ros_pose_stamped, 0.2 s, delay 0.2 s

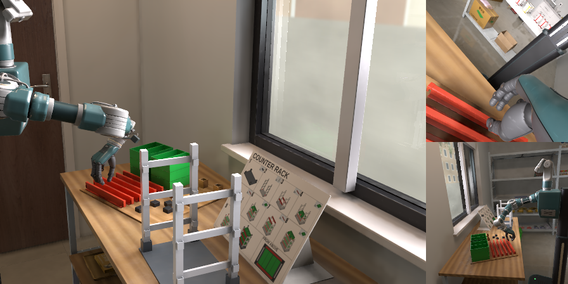R 353 108 84, -1 0 -100, -84 -54 0, 19, tips 15 30 124, 24 63 125, 6 63 125, -10 40 66, -21 39 60. Base. Camera 393 -1628 776, 21 93 -30, 98 -21 2
pose: {position: {x: 0.3532, y: 0.1081, z: 0.0840}, orientation: {x: 0.878, y: -0.478, z: -0.004, w: 0.000}}
gripper: {position: 0.0188}
thumb: {thumb_x: 0.0145, thumb_y: 0.0297, thumb_z: 0.1244}
index: {index_x: 0.0241, index_y: 0.0635, index_z: 0.1251}
middle: {middle_x: 0.0064, middle_y: 0.0635, middle_z: 0.1252}
ring: {ring_x: -0.0097, ring_y: 0.0400, ring_z: 0.0659}
little: {little_x: -0.0214, little_y: 0.0394, little_z: 0.0598}
base: {forward: 0.0000, left: 0.0000, turn_left: 0.000}

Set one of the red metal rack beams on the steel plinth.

pose: {position: {x: 0.3504, y: 0.1125, z: 0.0798}, orientation: {x: 0.883, y: -0.469, z: -0.003, w: 0.001}}
gripper: {position: 0.0190}
thumb: {thumb_x: 0.0148, thumb_y: 0.0294, thumb_z: 0.1242}
index: {index_x: 0.0241, index_y: 0.0634, index_z: 0.1251}
middle: {middle_x: 0.0061, middle_y: 0.0640, middle_z: 0.1252}
ring: {ring_x: -0.0098, ring_y: 0.0400, ring_z: 0.0652}
little: {little_x: -0.0212, little_y: 0.0394, little_z: 0.0599}
